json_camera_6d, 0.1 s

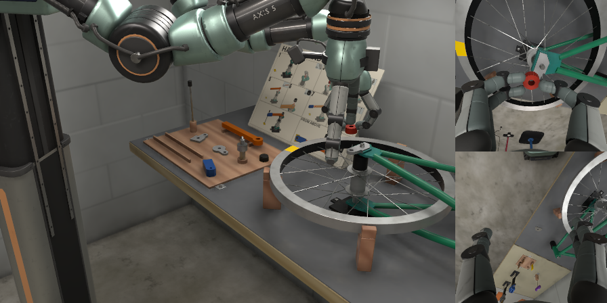R 169 -29 740, 2 90 44, 32 -42 85, 126, tips 0 -75 146, 12 74 147, -12 74 147. L 280 -54 1100, 11 91 41, 78 18 -60, 18, tips 0 20 130, 12 -16 131, -12 -16 131. Base. Camera 1461, -2 -90 -44
{"right": {"position": [0.169, -0.029, 0.740], "rotation": [-0.947, -0.124, 0.295, 0.320, -0.421, 0.849], "gripper": 0.126, "thumb": [0.000, -0.075, 0.146], "index": [0.012, 0.074, 0.147], "middle": [-0.012, 0.074, 0.147]}, "left": {"position": [0.280, -0.054, 1.100], "rotation": [0.621, -0.383, 0.684, 0.776, 0.179, -0.605], "gripper": 0.018, "thumb": [0.000, 0.020, 0.130], "index": [0.012, -0.016, 0.131], "middle": [-0.012, -0.016, 0.131]}, "base": [0.000, 0.000, 0.000]}

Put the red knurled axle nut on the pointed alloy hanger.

{"right": {"position": [0.169, -0.029, 0.740], "rotation": [-0.947, -0.124, 0.295, 0.320, -0.420, 0.849], "gripper": 0.126, "thumb": [0.000, -0.075, 0.146], "index": [0.012, 0.074, 0.147], "middle": [-0.012, 0.074, 0.147]}, "left": {"position": [0.296, -0.048, 1.088], "rotation": [0.623, -0.360, 0.695, 0.781, 0.243, -0.575], "gripper": 0.004, "thumb": [0.000, 0.016, 0.128], "index": [0.012, -0.013, 0.129], "middle": [-0.012, -0.013, 0.129]}, "base": [0.000, 0.000, 0.000]}
